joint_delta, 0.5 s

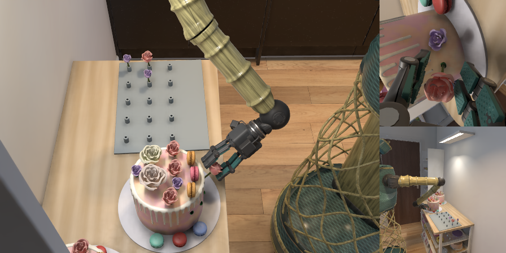R joints 93 37 27 134 -11 90 -97, 569 -220 86, 87 -6 -48, -37 58 -73, 47. Torso joints 802. Camera 1009 277 1169, -34 -49 -80, -82 58 0

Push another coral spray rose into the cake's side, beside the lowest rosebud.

R517494543549616521474500 T502
